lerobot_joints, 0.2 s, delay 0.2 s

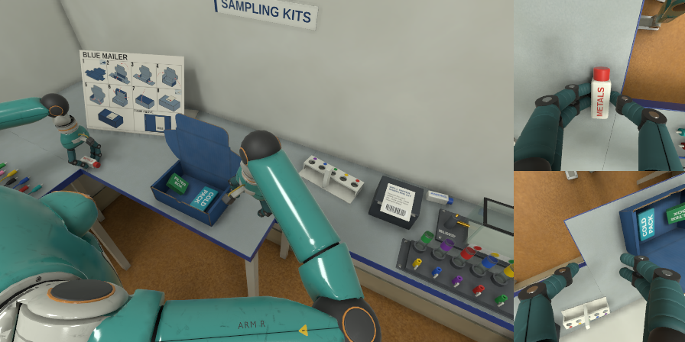R joints 54 68 -30 120 83 -90 -16, 430 -226 157, 16 22 -96, 26 93 25, 59, tips 0 -39 145, 12 38 147, -12 37 146. L joints 27 76 -25 104 74 -84 32, 396 431 17, 1 0 -100, -100 -7 -1, 22, tips 0 21 145, 12 -18 147, -12 -18 147. Torso joints 471. Base. Camera 63 -462 724, 59 35 -72, 50 -87 -1
{"right_j1.pos": 53.6, "right_j2.pos": 68.2, "right_j3.pos": -29.9, "right_j4.pos": 120.5, "right_j5.pos": 82.8, "right_j6.pos": -90.1, "right_j7.pos": -16.4, "right_grip.pos": 47, "right_thumb_x.pos": 0.0, "right_thumb_y.pos": -38.6, "right_thumb_z.pos": 145.5, "right_index_x.pos": 11.5, "right_index_y.pos": 37.5, "right_index_z.pos": 146.6, "right_middle_x.pos": -11.5, "right_middle_y.pos": 37.4, "right_middle_z.pos": 146.5, "left_j1.pos": 27.5, "left_j2.pos": 75.8, "left_j3.pos": -24.6, "left_j4.pos": 104.0, "left_j5.pos": 74.4, "left_j6.pos": -84.1, "left_j7.pos": 31.6, "left_grip.pos": 18, "left_thumb_x.pos": 0.0, "left_thumb_y.pos": 21.4, "left_thumb_z.pos": 145.5, "left_index_x.pos": 11.5, "left_index_y.pos": -18.1, "left_index_z.pos": 146.6, "left_middle_x.pos": -11.5, "left_middle_y.pos": -17.8, "left_middle_z.pos": 146.9, "t1.pos": 470.8, "forward.pos": 0.0, "left.pos": 0.0, "turn_left.pos": 0.0}

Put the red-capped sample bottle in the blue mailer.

{"right_j1.pos": 53.6, "right_j2.pos": 68.2, "right_j3.pos": -29.9, "right_j4.pos": 120.5, "right_j5.pos": 82.8, "right_j6.pos": -90.1, "right_j7.pos": -16.4, "right_grip.pos": 47, "right_thumb_x.pos": 0.0, "right_thumb_y.pos": -38.8, "right_thumb_z.pos": 145.5, "right_index_x.pos": 11.5, "right_index_y.pos": 37.9, "right_index_z.pos": 146.6, "right_middle_x.pos": -11.5, "right_middle_y.pos": 37.9, "right_middle_z.pos": 146.5, "left_j1.pos": 27.7, "left_j2.pos": 76.5, "left_j3.pos": -23.9, "left_j4.pos": 104.6, "left_j5.pos": 75.3, "left_j6.pos": -84.8, "left_j7.pos": 31.9, "left_grip.pos": 4, "left_thumb_x.pos": 0.0, "left_thumb_y.pos": 10.7, "left_thumb_z.pos": 141.6, "left_index_x.pos": 11.5, "left_index_y.pos": -12.2, "left_index_z.pos": 144.1, "left_middle_x.pos": -11.5, "left_middle_y.pos": -11.0, "left_middle_z.pos": 144.0, "t1.pos": 470.8, "forward.pos": 0.0, "left.pos": -0.1, "turn_left.pos": 0.0}
